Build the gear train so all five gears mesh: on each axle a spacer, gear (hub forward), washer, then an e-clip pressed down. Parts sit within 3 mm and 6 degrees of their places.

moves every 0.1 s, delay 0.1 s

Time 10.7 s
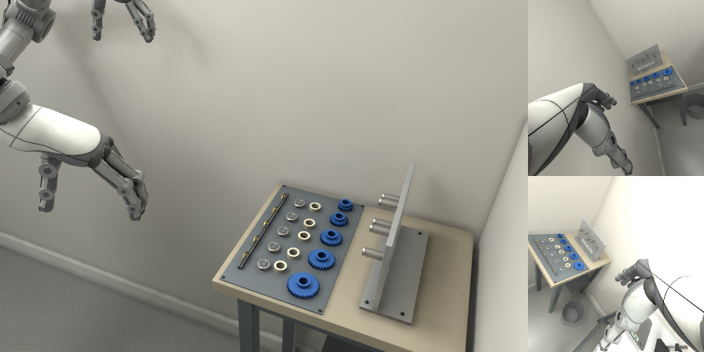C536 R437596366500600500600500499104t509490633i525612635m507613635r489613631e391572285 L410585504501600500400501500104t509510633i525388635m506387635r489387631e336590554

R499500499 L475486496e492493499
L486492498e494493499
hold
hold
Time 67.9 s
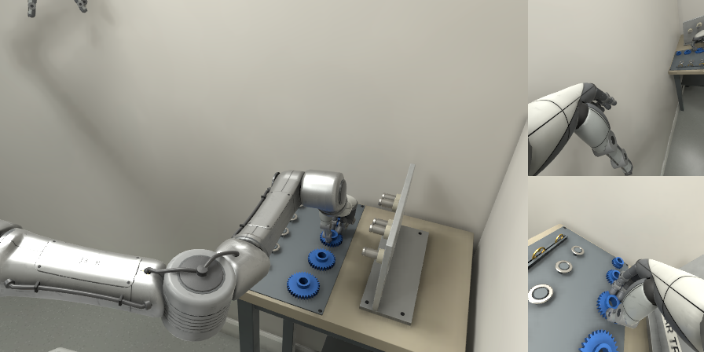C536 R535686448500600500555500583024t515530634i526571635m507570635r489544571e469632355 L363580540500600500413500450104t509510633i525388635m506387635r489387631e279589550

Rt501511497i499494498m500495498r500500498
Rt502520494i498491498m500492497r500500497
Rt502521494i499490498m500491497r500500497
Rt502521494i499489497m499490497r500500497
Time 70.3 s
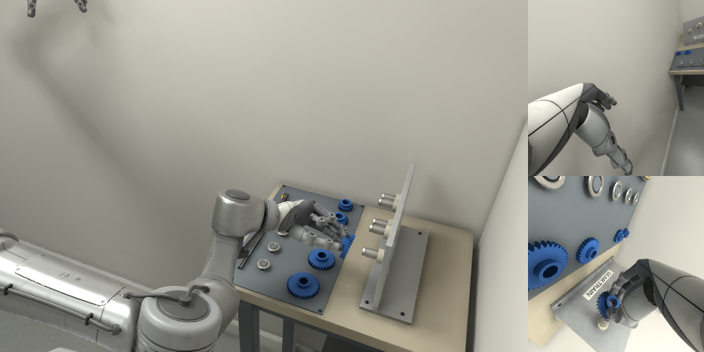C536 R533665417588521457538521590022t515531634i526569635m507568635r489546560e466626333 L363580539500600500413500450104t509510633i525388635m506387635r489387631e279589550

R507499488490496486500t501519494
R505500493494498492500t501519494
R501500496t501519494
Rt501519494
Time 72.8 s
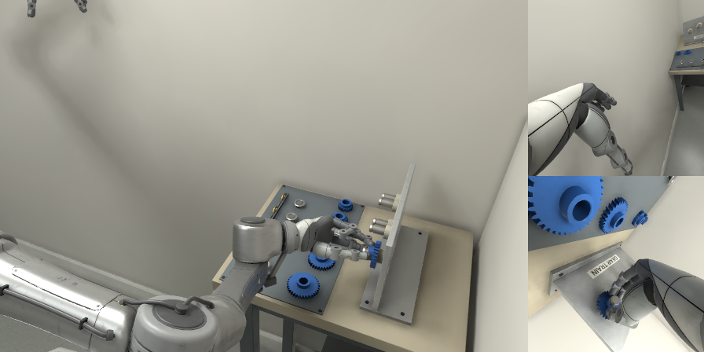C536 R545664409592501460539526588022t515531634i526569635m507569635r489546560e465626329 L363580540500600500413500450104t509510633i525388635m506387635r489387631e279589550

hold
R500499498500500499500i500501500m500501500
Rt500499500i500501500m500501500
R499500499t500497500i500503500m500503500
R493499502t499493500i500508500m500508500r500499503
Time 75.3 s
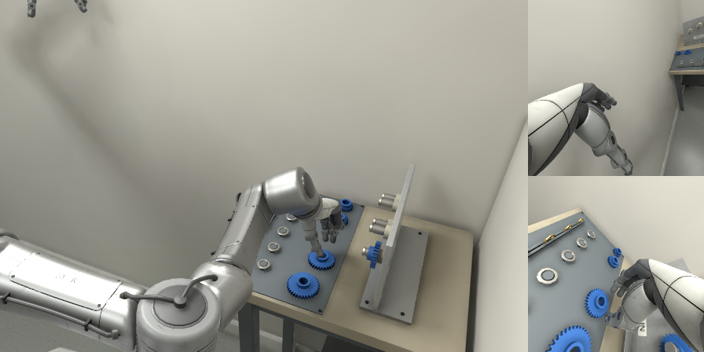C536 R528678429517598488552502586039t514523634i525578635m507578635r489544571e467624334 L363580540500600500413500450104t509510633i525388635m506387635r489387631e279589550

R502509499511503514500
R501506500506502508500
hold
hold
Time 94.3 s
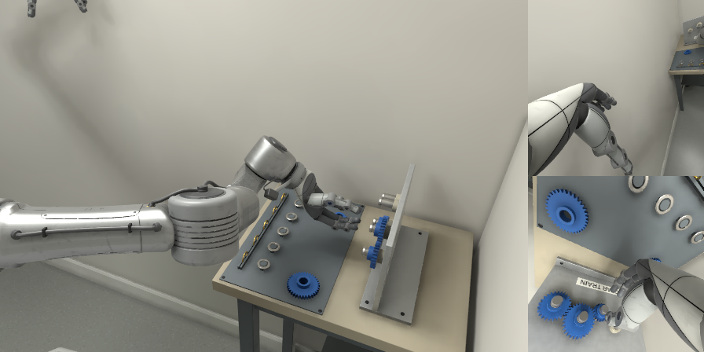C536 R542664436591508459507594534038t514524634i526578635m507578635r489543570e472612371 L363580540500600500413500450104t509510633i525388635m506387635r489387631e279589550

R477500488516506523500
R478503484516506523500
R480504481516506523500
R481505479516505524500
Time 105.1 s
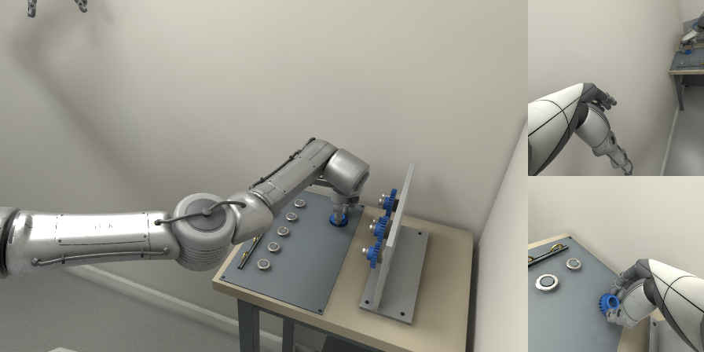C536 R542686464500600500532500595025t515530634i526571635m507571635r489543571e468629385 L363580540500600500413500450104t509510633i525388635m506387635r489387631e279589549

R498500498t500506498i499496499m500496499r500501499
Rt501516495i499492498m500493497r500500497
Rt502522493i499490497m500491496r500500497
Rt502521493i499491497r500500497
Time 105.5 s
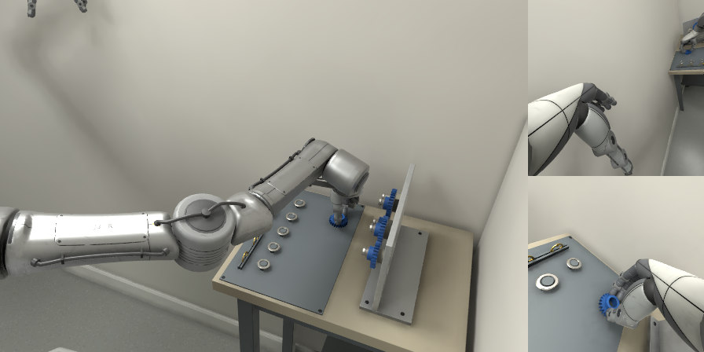C536 R542687464500600500532500595022t515531634i525569635m507569635r489543569e468630385 L363580540500600500413500450104t509510633i525388635m506387635r489387631e279589549

R499499499t502521493i498489496m499490496r500500497
R499495499t502521494i498489497r500500497
R499490499499500499500t502521494r500500497
R498486499496497496500t502521494r500501497
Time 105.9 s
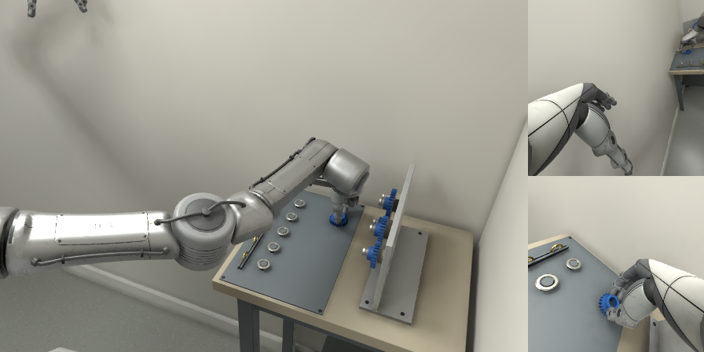C536 R542686464500600500532500595022t515532634i525569635m506569635r489543565e468629386 L363580540500600500413500450104t509510633i525388635m506387635r489387631e279589549

R498485499491494493500t501521493r500501497
R499485500486491489500t501521493
R499486500482489486500t501521493r500501498
R499486500480488485500t501521493
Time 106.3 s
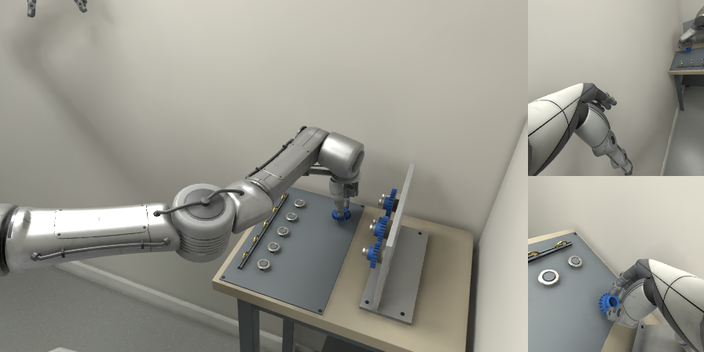C536 R543680464512598486523511597021t515532634i525570635m506569635r489545562e468626387 L363580540500600500413500450104t509510633i525388635m506387635r489387631e279589549

R500486499480488485500t501521493r500502499
R502486499480488485500t501521493
R503488498480488484500t501521493e495488517
R503488498480488484500t501521493
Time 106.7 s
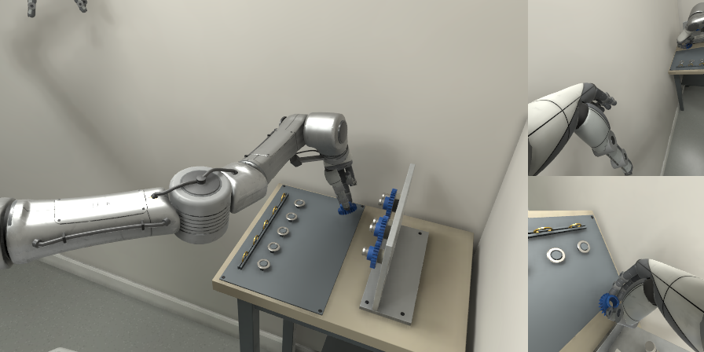C536 R545675463536586464512535593021t516532634i525570635m506569635r489547560e467621393 L363580540500600500413500450104t509510633i525388635m506387635r489387631e279589549

R503489497480488485500t501521493
R504490496480488485500t501521493
R505491495480488485500t501521493i499488496
R505492495480488485500t501521493
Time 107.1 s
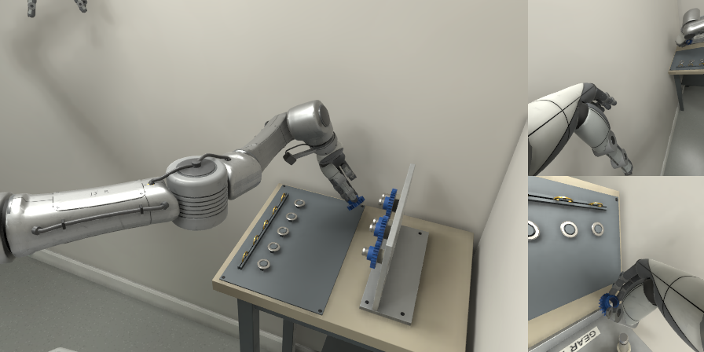C536 R548670462560563451507558581021t516532634i525570635m506569635r489547560e466617397 L363580540500600500413500450104t509510633i525388635m506387635r489387631e279589549

R505493495480488485500t500521493
R506494495480487484500t500521493
R506495494480487484500t500521494m500490497
R506497493480488485500t500521494
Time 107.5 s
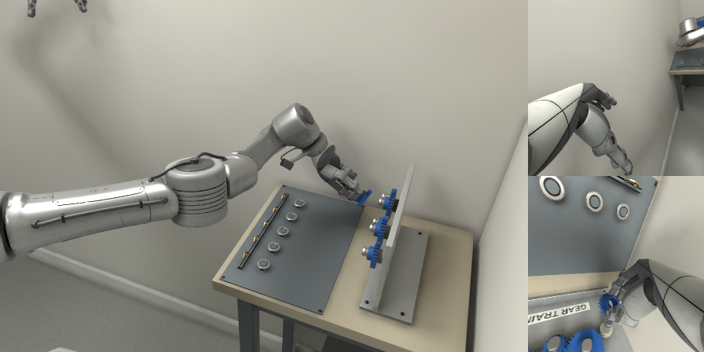C536 R551666460580533449509577563021t515532634i526569635m506569635r489547560e465617398 L363580540500600500413500450104t509510633i525388635m506387635r489387631e279589549

R507498493481489485500t500521493
R507499494484490487500t500520493i498490497m500491496e499503500
R507500494488492490500t500519494m500492497
R504499495493496495500t500518494
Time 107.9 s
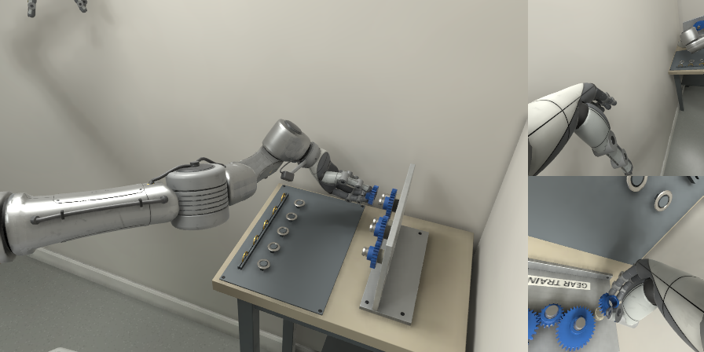C536 R555664459591504458517588544021t515531634i526569635m507568635r489547560e466619397 L363580540500600500413500450104t509510633i525388635m506387635r489387631e279589549

Rt500518494
Rt500518494
Rt500519494
R500499498500500500500t500520494
R502499497498500501500t500520494
R505500496496499502500t500520494
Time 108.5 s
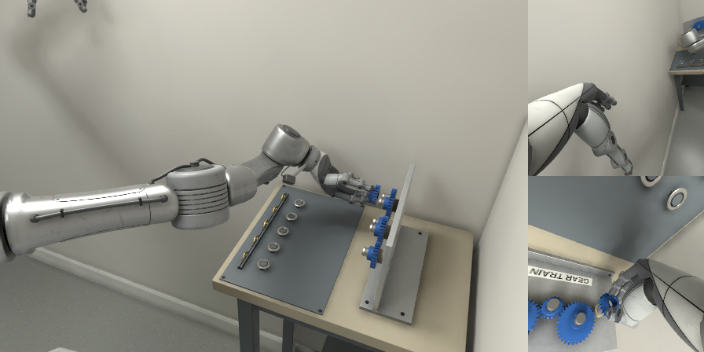C536 R556664458591500460518590541022t515531634i526569635m507569635r489547560e466619397 L363580540500600500413500450104t509510633i525388635m506387635r489387631e279589549

R505499497t500520494
R505499497499500501500t500520494
R506499496t500520494
R508499494t500520494
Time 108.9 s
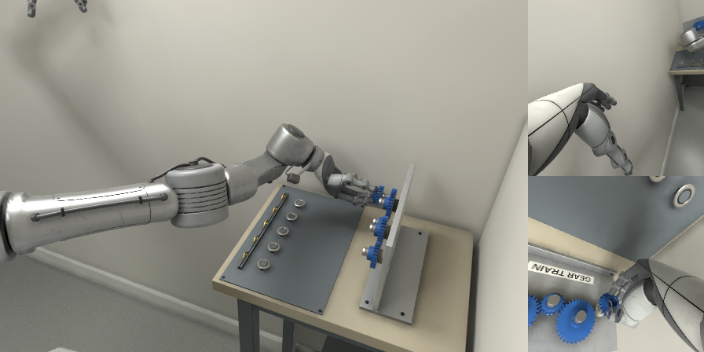C536 R558664458592500460516591537022t515531634i526569635m507569635r489547560e465619398 L363580540500600500413500450104t509510633i525388635m506387635r489387631e279589549

R511499492t500520494m500491496
R513499492t500520494
R511499493t500520494
R508499495t500520494
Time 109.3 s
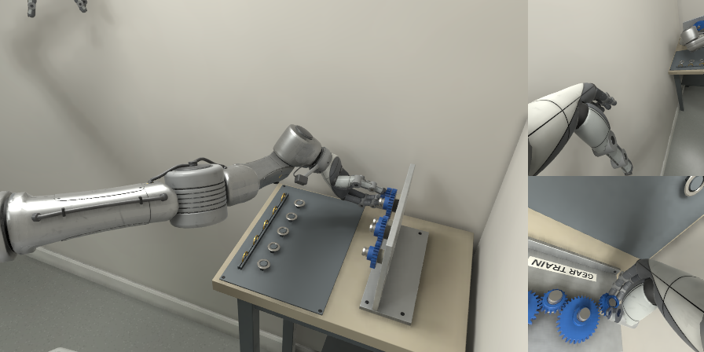C536 R563664455592500460516591537022t515531634i526569635m507569635r489547560e464621399 L363580540500600500413500450104t509510633i525388635m506387635r489387631e279589549

R504499496t501520494
Rt501520494
Rt501520494 L499499498
Rt501520494
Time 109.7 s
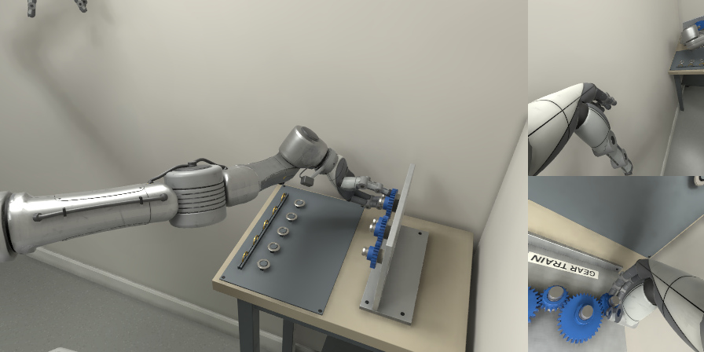C536 R565664454592500460516591537022t515531634i526569635m507569635r489547560e464621400 L363580540500600500413500450104t509510633i525388635m506387635r489387631e279589549

Rt501520494
Rt501520494
Rt500515496i498492498m499493498
R500499498t500505499i499497499m500498499
Rt500499500i500501500m501500500
Rm500501500
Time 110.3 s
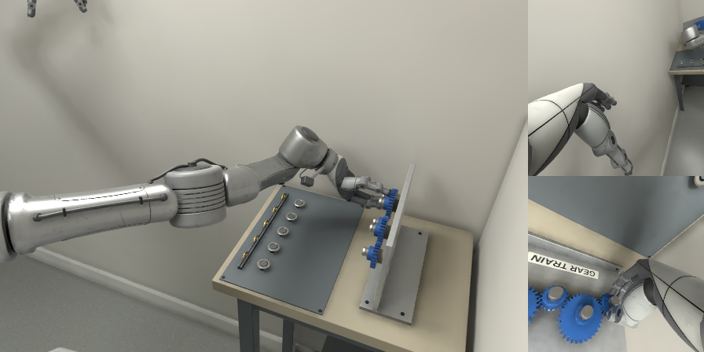C536 R565664454592500460516591537023t515530634i526569635m507569635r489547560e464621400 L363580540500600500413500450104t509510633i525388635m506387635r489387631e279589549

Ri500501500m500501500
R499499498t500499500i500501500m500501500
R498499498t500498500i500503500m500503500
R492499500t499493500i500508500m500509500r500499503
R486499504t499491500i500510500m500511500r500499506
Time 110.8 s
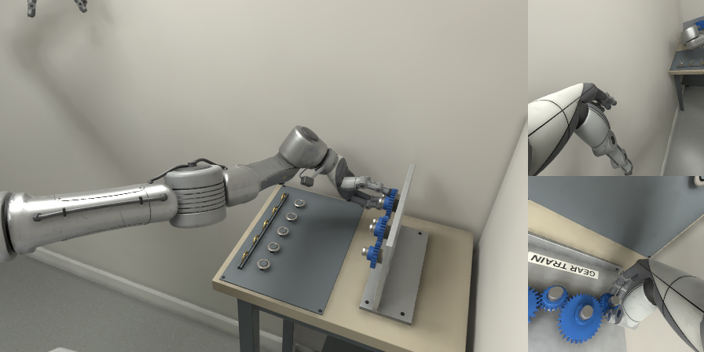C536 R565664454592500460516591537029t515528634i526573635m507572635r489547560e464621400 L363580540500600500413500450104t509510633i525388635m506387635r489387631e279589549

R479499507r500499506
R476499508i499503500r500499506
R483499505t500499500r500498505
Rm499500500
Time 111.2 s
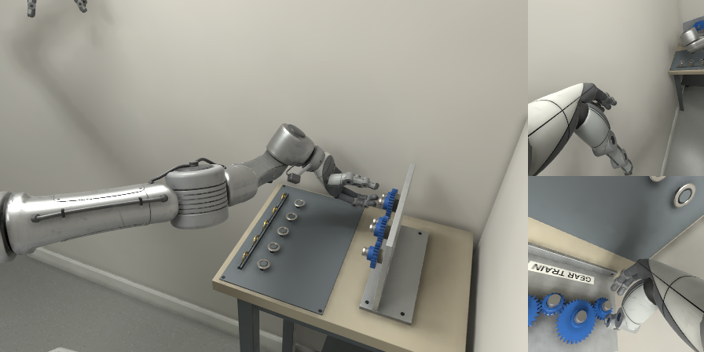C536 R557664458592500460516591537046t514520634i526581635m507582635r489545568e465620398 L363580540500600500413500450104t509510633i525388635m506387635r489387631e279589549

R499499499
Rr500500501
Ri500501500
Rt499497501i499505501m500495498
Rt498488502i497515502m499479486
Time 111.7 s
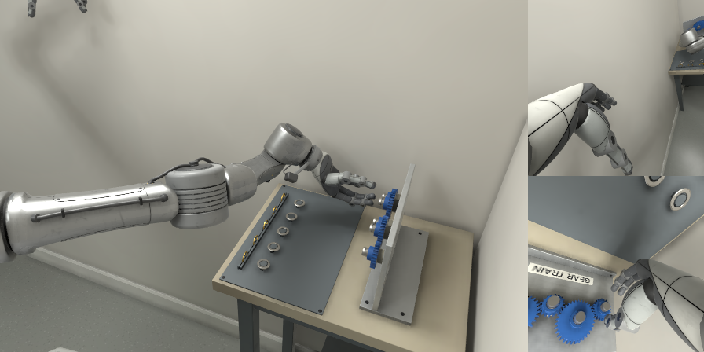C536 R556664458592500460516591537046t513520634i525582635m507582635r489544571e465619398 L363580540500600500413500450104t509510633i525388635m506387635r489387631e279589549

Rt497478501i495522501m499471469
Rt496476498i494520499m500474454
Rt498484497i494514497m501487467
Rt499492498m501496484
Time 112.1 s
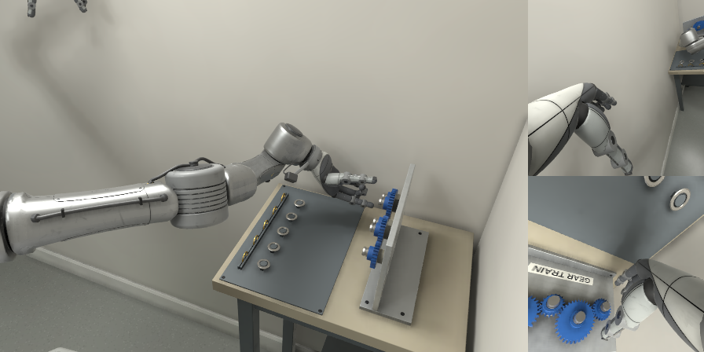C536 R556664458592500460516591537064t510498635i520605637m506550601r489544571e465619398 L363580540500600500413500450104t509510633i525388635m506387635r489387631e279589549

Rm501499493
Rm500500495
R499499498501500501500t501504501i500498501
R495499497504502504500t501507501i500495501
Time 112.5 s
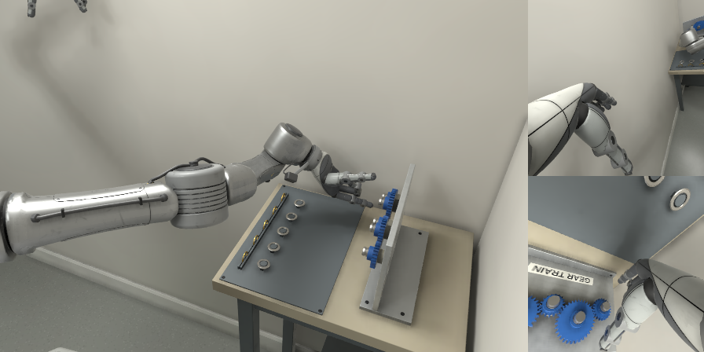C536 R556664458592500460516591537073t509490633i516612634m507547582r489544571e465619398 L363580540500600500413500450104t509510633i525388635m506387635r489387631e279589549

R490499494509505509500t502509501i500492501
R483500490514507514500t502510500i500491500
R477502485518509518500t502509500i500491500e509488474
R469504481519510520500t502509497i500490497e510487466
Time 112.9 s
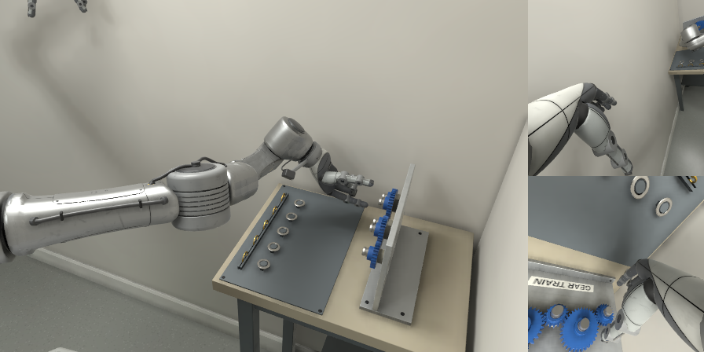C536 R553665456589515456508588547058t510501634i516602636m506547581r489544571e467617394 L363580540500600500413500450104t509510633i525388635m506387635r489387631e279589549

R463505478520510521500t502509494i500490494
R458507476520510521500t503509491i500490491
R455509473519511521500t503509491i500491491
R453510472519511521500t501504495i500496495
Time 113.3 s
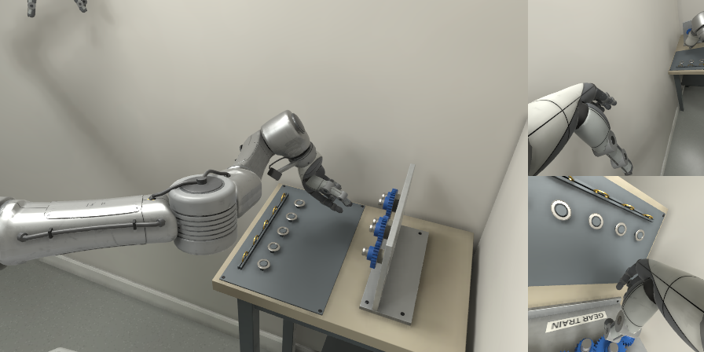C536 R538669449573550454493572569038t513514628i517588629m506547581r489544571e471613376 L363580540500600500413500450104t509510633i525388635m506387635r489387631e279589550

R453511471519510521500t501502497i500496497
R453512470520510521500t500501499i500497499e497507443
R454513471520511522500i500498500
R457514472520511522500t500503500
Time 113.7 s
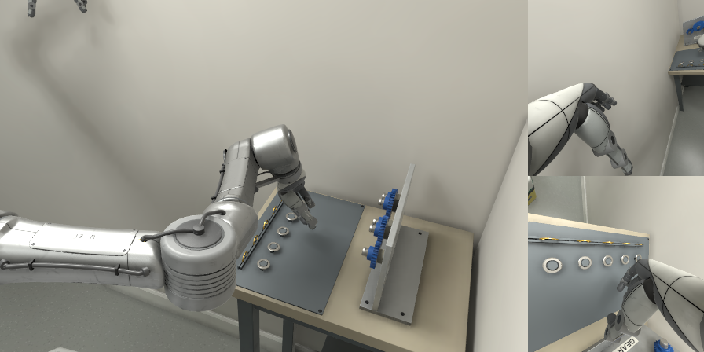C536 R518675438550579464487548587030t514518622i517581623m506547581r489544571e471616352 L363580540500600500413500450104t509510633i525388635m506387635r489387631e279589550

R461515474519510522500t500501501i500497499m500500499
R467516477519510521500t500504501i501494499m500500497r500500498
R473516480519510521500t500501500i500501500m501500500r499500500
R481515485517509518500m500500501r500500501
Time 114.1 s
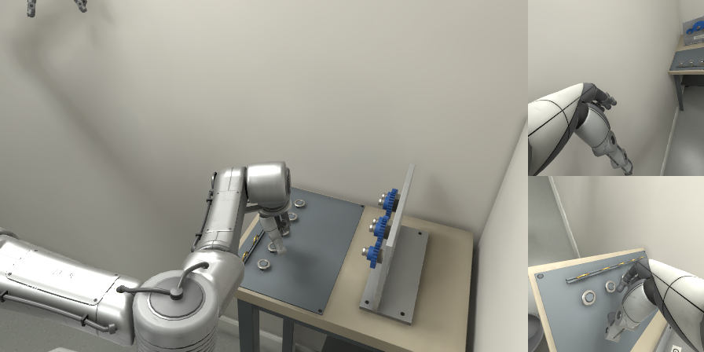C536 R501681429520596483490520598025t515521623i517577623m506547579r489544571e466620331 L363580539500600500413500450104t509510633i525388635m506387635r489387631e279589549

R488513489513507514500r500500501
R494508495507504508500
hold
hold
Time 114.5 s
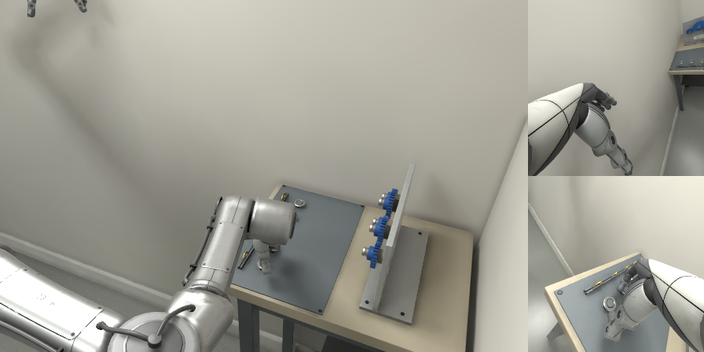C536 R494686425500600500498500600026t515521622i517580623m506547580r489544571e462624321 L363580539500600500413500450104t509510633i525388635m506387635r489387631e279589549

R499499499
R499500499t500502500i500499500
R498505499t501506500i501495500
R498509499t502509500i501492501
